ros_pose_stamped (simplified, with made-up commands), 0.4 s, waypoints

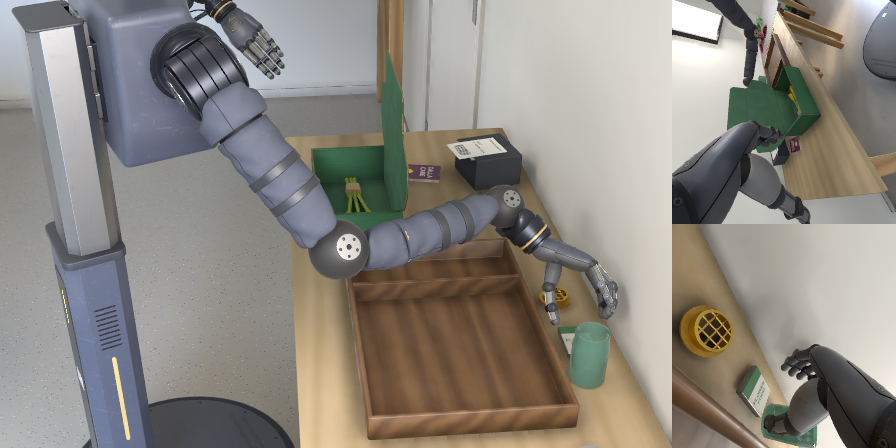R 576 -552 858, -18 -59 -78, 92 -38 7, 67, tips 15 6 125, 21 87 125, 4 88 126, -12 88 122, -28 89 109. L 413 375 1023, 61 -9 -79, 14 99 0, 96, tips 15 12 123, 21 -106 124, 4 -106 125, -13 -107 122, -28 -104 102. Base. Camera -348 -1475 1786, 39 77 -51, 89 -46 -2
right_pose: {position: {x: 0.5763, y: -0.5515, z: 0.8575}, orientation: {x: 0.791, y: 0.516, z: -0.253, w: 0.210}}
right_gripper: {position: 0.0666}
right_thumb: {thumb_x: 0.0150, thumb_y: 0.0059, thumb_z: 0.1245}
right_index: {index_x: 0.0210, index_y: 0.0875, index_z: 0.1254}
right_middle: {middle_x: 0.0036, middle_y: 0.0875, middle_z: 0.1255}
right_ring: {ring_x: -0.0125, ring_y: 0.0885, ring_z: 0.1220}
right_little: {little_x: -0.0276, little_y: 0.0894, little_z: 0.1092}
left_pose: {position: {x: 0.4130, y: 0.3754, z: 1.0230}, orientation: {x: 0.065, y: 0.943, z: -0.024, w: 0.325}}
left_gripper: {position: 0.0960}
left_thumb: {thumb_x: 0.0151, thumb_y: 0.0120, thumb_z: 0.1231}
left_index: {index_x: 0.0211, index_y: -0.1057, index_z: 0.1242}
left_middle: {middle_x: 0.0040, middle_y: -0.1062, middle_z: 0.1253}
left_ring: {ring_x: -0.0126, ring_y: -0.1069, ring_z: 0.1215}
left_little: {little_x: -0.0281, little_y: -0.1044, little_z: 0.1022}
base: {forward: 0.0000, left: 0.0000, turn_left: 0.000}

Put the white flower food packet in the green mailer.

right_pose: {position: {x: 0.5768, y: -0.5456, z: 0.8557}, orientation: {x: 0.804, y: 0.528, z: -0.205, w: 0.180}}
right_gripper: {position: 0.0554}
right_thumb: {thumb_x: 0.0150, thumb_y: 0.0162, thumb_z: 0.1245}
right_index: {index_x: 0.0210, index_y: 0.0819, index_z: 0.1253}
right_middle: {middle_x: 0.0036, middle_y: 0.0840, middle_z: 0.1255}
right_ring: {ring_x: -0.0125, ring_y: 0.0845, ring_z: 0.1220}
right_little: {little_x: -0.0276, little_y: 0.0864, little_z: 0.1092}
left_pose: {position: {x: 0.4129, y: 0.3747, z: 1.0232}, orientation: {x: 0.064, y: 0.943, z: -0.025, w: 0.324}}
base: {forward: 0.0004, left: 0.0000, turn_left: 0.000}
